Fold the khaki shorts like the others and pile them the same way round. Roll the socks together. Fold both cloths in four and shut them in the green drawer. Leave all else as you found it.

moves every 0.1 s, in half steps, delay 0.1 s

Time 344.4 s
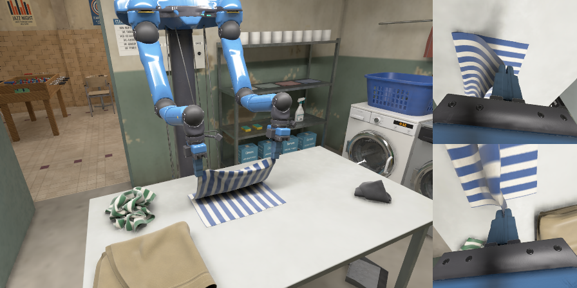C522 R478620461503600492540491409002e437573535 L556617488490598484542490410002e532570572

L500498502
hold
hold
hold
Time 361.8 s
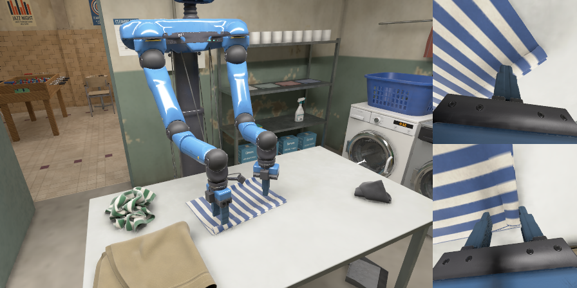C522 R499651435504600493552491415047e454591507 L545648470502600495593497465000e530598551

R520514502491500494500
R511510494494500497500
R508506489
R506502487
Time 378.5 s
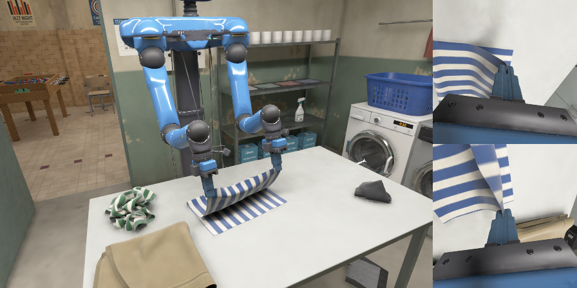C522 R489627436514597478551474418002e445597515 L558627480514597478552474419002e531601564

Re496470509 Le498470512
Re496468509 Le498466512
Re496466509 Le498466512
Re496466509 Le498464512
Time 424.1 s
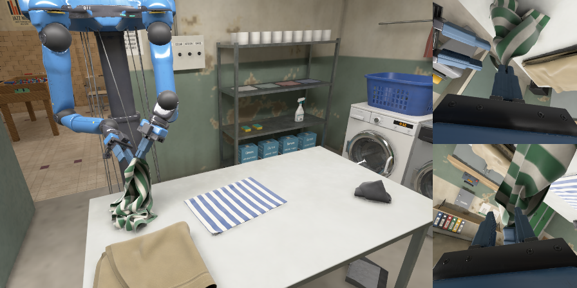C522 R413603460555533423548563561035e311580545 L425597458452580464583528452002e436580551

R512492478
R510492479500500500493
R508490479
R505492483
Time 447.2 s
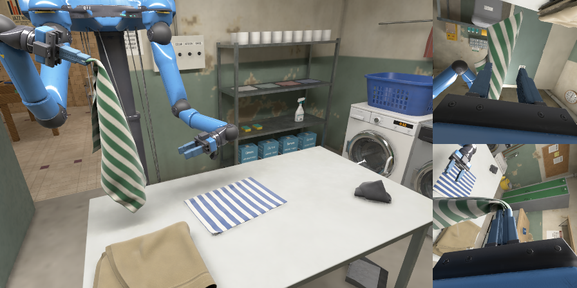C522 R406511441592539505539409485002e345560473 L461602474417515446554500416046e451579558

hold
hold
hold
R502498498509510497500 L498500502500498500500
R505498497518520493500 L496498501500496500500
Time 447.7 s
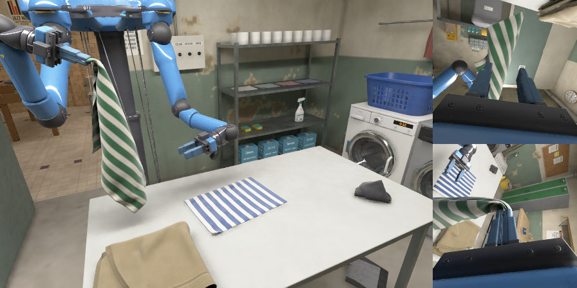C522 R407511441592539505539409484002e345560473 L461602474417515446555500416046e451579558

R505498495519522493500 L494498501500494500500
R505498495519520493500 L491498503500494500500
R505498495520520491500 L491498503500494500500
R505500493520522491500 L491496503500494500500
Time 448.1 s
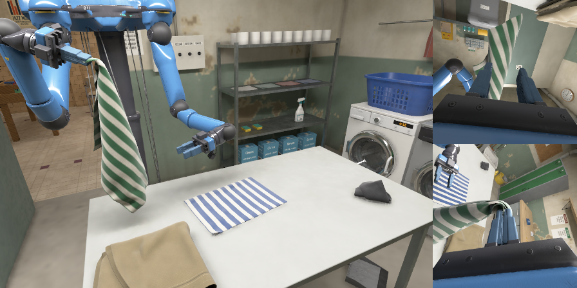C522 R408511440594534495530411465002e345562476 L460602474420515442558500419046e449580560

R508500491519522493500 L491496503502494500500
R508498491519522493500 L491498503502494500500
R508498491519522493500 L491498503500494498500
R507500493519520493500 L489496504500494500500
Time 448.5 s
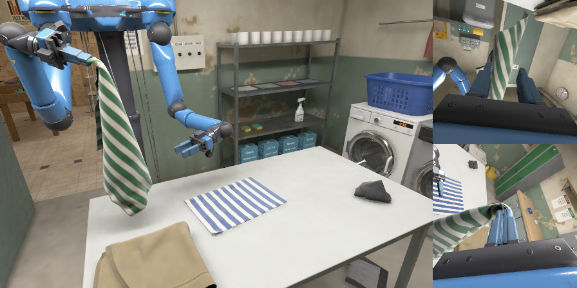C522 R409511438594530484518417447002e345565480 L458601475423516439562501422046e445581563

R507500493519520493500 L489496504500492500500
R505500493521522494500 L489498504500494500500
R505500493519522493500 L489496502500494500500
R506500491519522493500 L489496502500494500500
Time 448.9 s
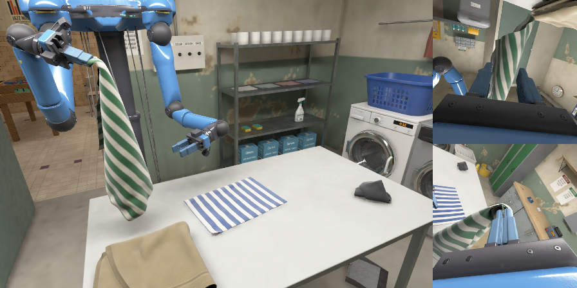C522 R411511436592529473504426433002e347566483 L456601475426516435566500425046e441582567

R507500493520520491500 L489498504500494500500
R507498493518520491500 L489498504500494500500
R503498492516524491500 L489496504500492500500
R503500492514524490500 L489496502500492498500
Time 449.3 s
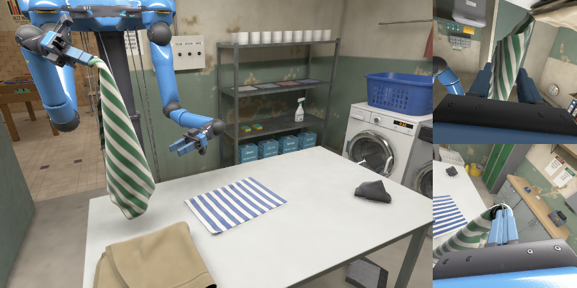C522 R412511434588528463488437424002e349568485 L453600476429517431570500428046e437583570

R505500495512524490500 L489496504500492498500
R505498495512524488500 L489496504500490500500
R503498492514524488500 L489496504500490500500
R503498492514526490500 L489496504500492500500
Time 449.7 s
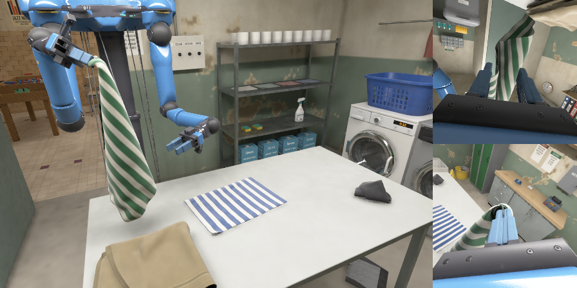C522 R413511432582525450468447422002e352570489 L451599477434518427575500433046e433584575

R505500493512526490500 L489496502500492500500
R503500494512524488500 L487498504500492500500
R501498494512524488500 L485496503500492500500
R501500494512524490500 L485496503500490500500
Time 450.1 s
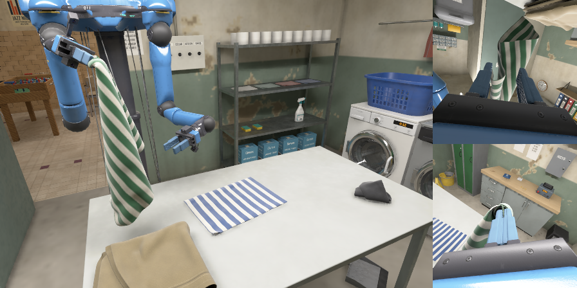C522 R414511431574525437450458424002e355570493 L448599478439518423579500438046e428584579

R499500494512526492500 L485496503500490500500
R499500496509528494500 L483496505502490500500
R499500494507528495500 L481494507502488498500
R497500493505528497500 L478492508500486498500
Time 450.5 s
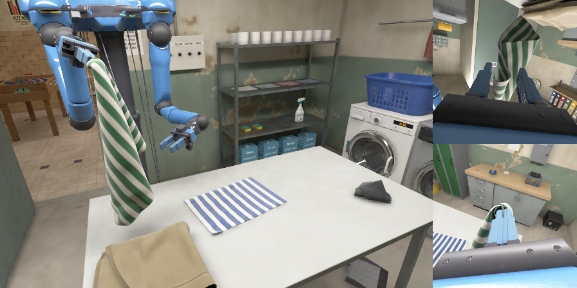C522 R414511429561526425433467433002e360570496 L445598478446519418583501445046e423583584

R495498495504530499500 L476492508500486500500
R494498497504530501500 L477494506500486500500
R494498497502530500500 L479496504500486500500
R495500495502528498500 L485496503500486500500
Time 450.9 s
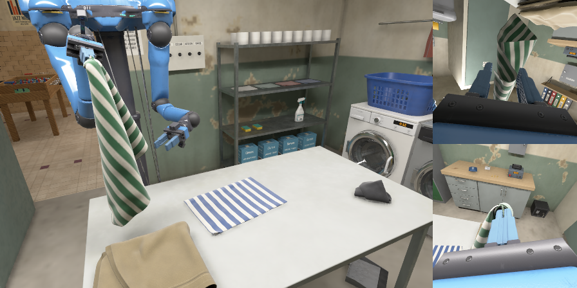C522 R413511428543528414419470449002e366569498 L440597480455520413589500454046e417581593

R496500497502518500500 L493498503
L498500502500498500500
R500500500500500500500 L500500500
hold
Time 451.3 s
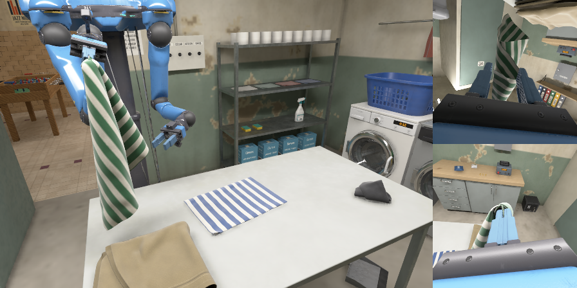C522 R413511428534529411414470458002e370568500 L438596480460520411591500459046e415580597

hold
hold
hold
hold
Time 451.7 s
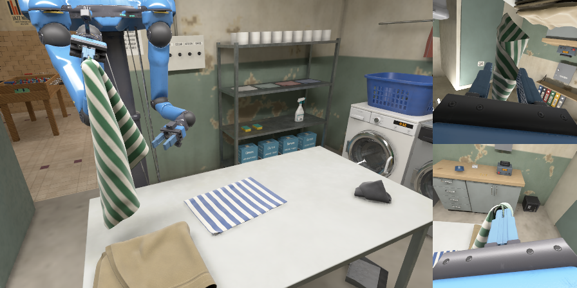C522 R412511427534529411414470458002e370568500 L438596480459520411591500459046e415580597

hold
hold
hold
hold
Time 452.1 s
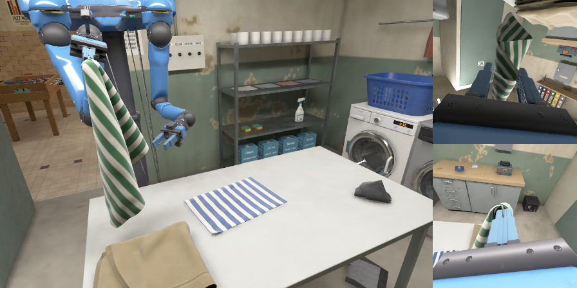C522 R413511428534529411414470458002e370568500 L438596480459520411591500459046e415580597

hold
hold
hold
hold
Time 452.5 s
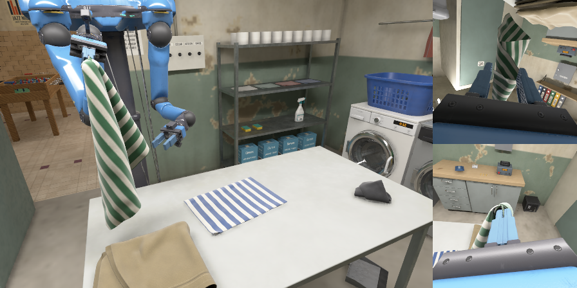C522 R412511428534529411414470458002e370568500 L438596480459520411591500459046e415580597

hold
hold
hold
hold
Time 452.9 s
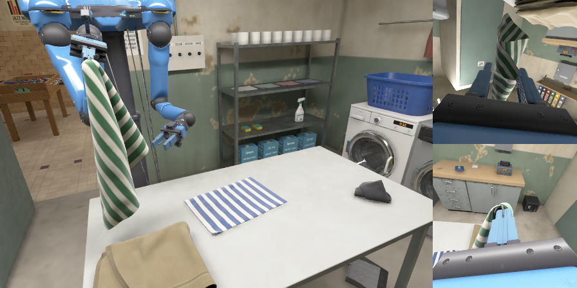C522 R412511428534529411414470458002e370568500 L438596480459520411591500459046e415580597

hold
hold
hold
hold
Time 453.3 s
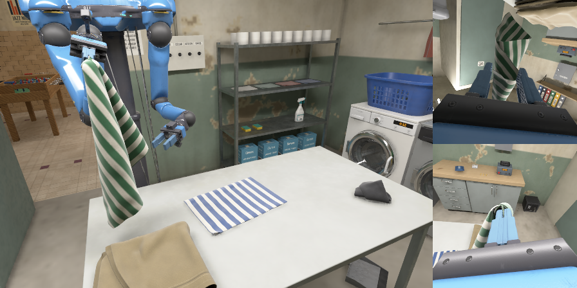C522 R413511428534529411414470458002e370568500 L438596480459520411591500459046e415580597

hold
hold
hold
hold
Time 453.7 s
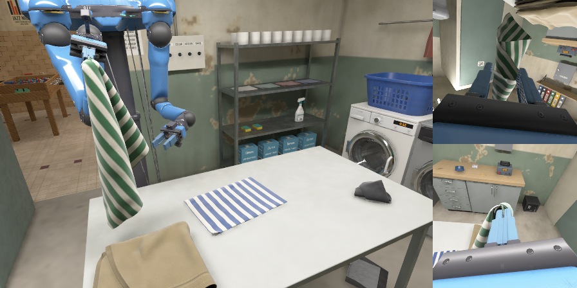C522 R412511428534529411414470458002e370568500 L438596480459520411591500459046e415580597

hold
hold
hold
hold
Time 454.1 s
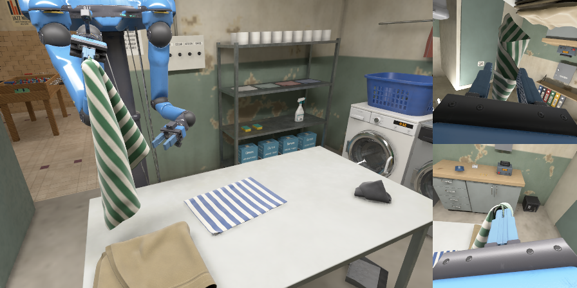C522 R412511428534529411414470458002e370568500 L438596480459520411591500459046e415580597

R502500502498486500500 L507496497500506500500
R505500507496470501500 L515492495500514500500
R503498509496464501500 L522490492500518500500
R503500509496464499500 L524490488498518502500
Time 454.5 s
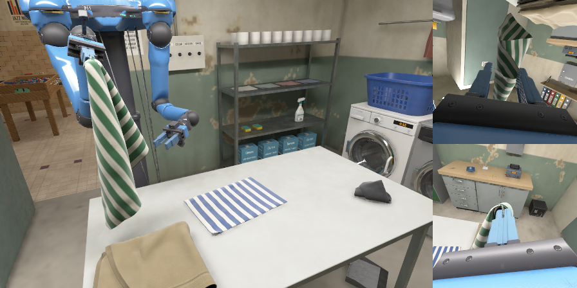C522 R413511429547528416422469446002e367569499 L441595480453520414588500453046e417581594

R503500509496464501500 L524490488498516502500
R502498513493466503500 L524490492500516500500
R500498514489468506500 L519490493500514500500
R498498514486470510500 L517492495500512500500
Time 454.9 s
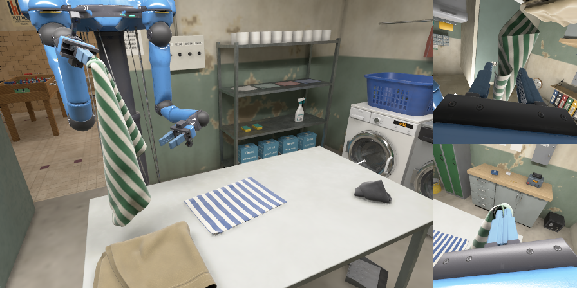C522 R414511431567525430439465429002e359571496 L446593477443519420581500442046e424583583

R494498513486470512500 L515494495500510500500
R492498513484470511500 L513494494500510502500
R492498511484470511500 L513494494500510502500
R492500511484472511500 L513494494498510500500
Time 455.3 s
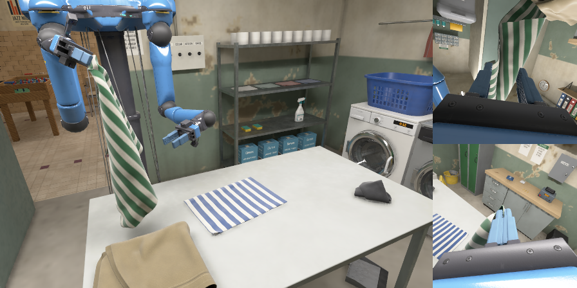C522 R412511434579524444460451423002e353571493 L449592476436518425576501435046e430584577

R490500512483472513500 L513494496498510500500
R489500514483470513500 L513494496500510500500
R490500512484470511500 L511494496500510500500
R492500511482472509500 L509494497500510500500
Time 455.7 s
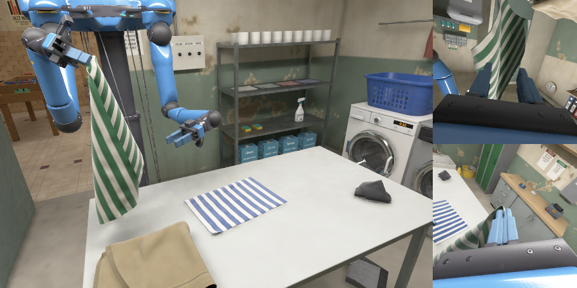C522 R410511436587526459483438423002e349570489 L452590475430517430571500429046e435583572

R492498511481474507500 L511494496500508500500
R490498510479474506500 L511496496500506502500
R490498510479472504500 L511494496500506500500
R490498510479472504500 L511494496500506500500
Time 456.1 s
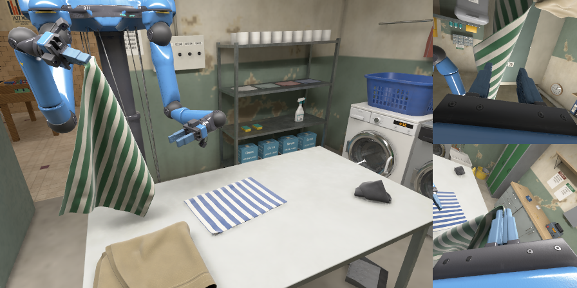C522 R408511439593526474501426432002e345569486 L454590474426516434567501425046e439583568

R488498510477474504500 L511494496498508500500
R490498510477474504500 L511496496500508500500
R490500510479474506500 L511496496500506500500
R490500510479474506500 L511496498500506500500
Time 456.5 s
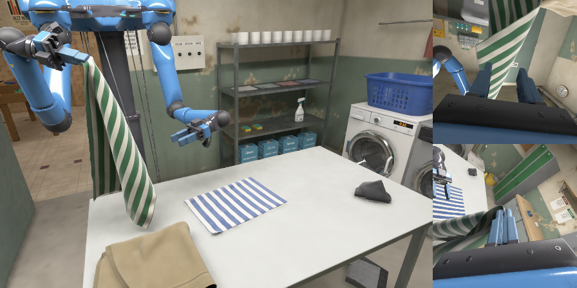C522 R406511441596526489516416448002e342567483 L457588473423516439562500422046e444582564

R490500510479472504500 L509496497500506500500
R490500510477472504500 L509496497500506502500
R490500510477474504500 L507496497498508502500
R492500509479474504500 L506496499500508500500
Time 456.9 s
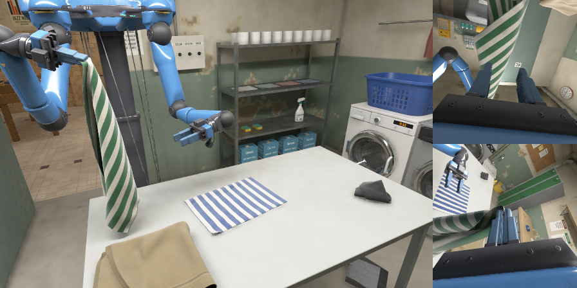C522 R404511443596529505529410468002e341565479 L459588472420515442558500419046e447581561

R493500507479472506500 L504496499500506500500
R495500507479474504500 L504498499500506500500
R497500506487486502500
R500498502496496501500
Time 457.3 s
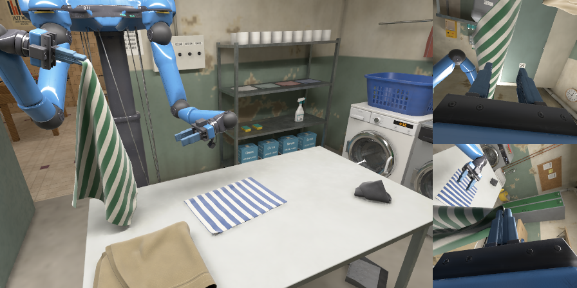C522 R402511445593533518536407488002e341561474 L460587472417515446554500416046e450579558

R500498502
hold
hold
hold
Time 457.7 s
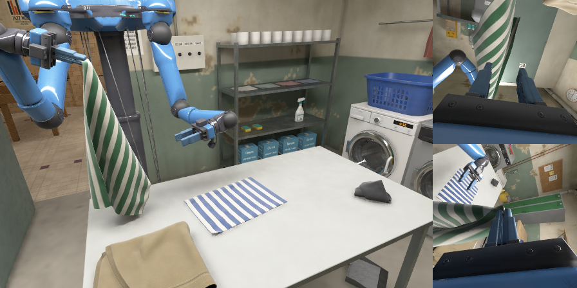C522 R402511445592534518536407490002e341560473 L460587472417515446554500416046e450579558

hold
R500500500496498499500
R500500500472490495500
R500498500449482489500
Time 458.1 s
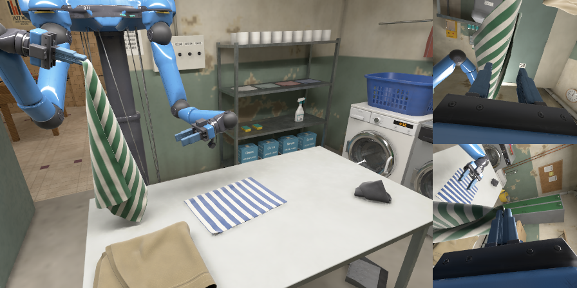C522 R402511445592534518536407494002e341560473 L460587472417515446554500416046e450579558

R500498502439478487500
R498500502437476489500
R500500500437476489500
R500500500439478487500
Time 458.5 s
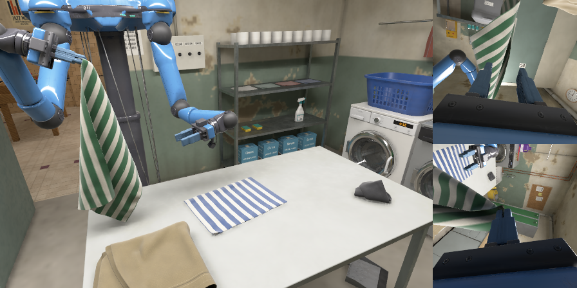C522 R402511445592534518524413542002e341560473 L460587472417515446554500416046e450579558

R500500500439478487500
R500498502437476487500
R500498502437476489500
R500500500437478489500
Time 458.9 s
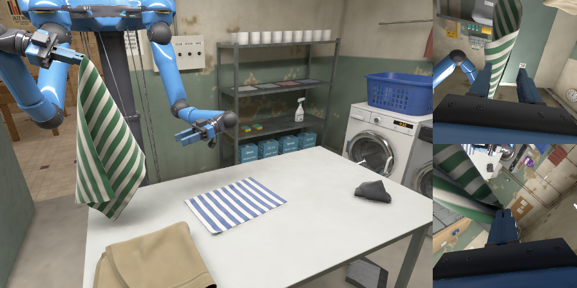C522 R402511445592534519505441581002e341560473 L460587472417515446554500416046e450579558

R500500500437478487500
R500498502443478488500
R498498502465486494500
R498500500488496498500
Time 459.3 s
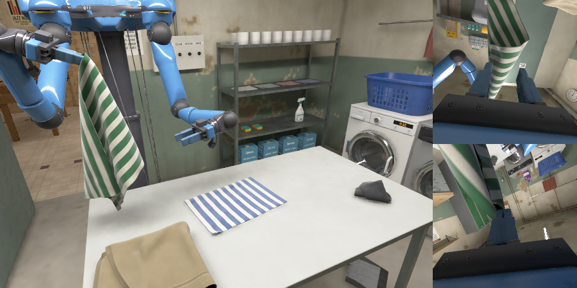C522 R402511445592534519487481597002e341560473 L460587472417515446554500416046e450579558

R500500500
hold
hold
hold
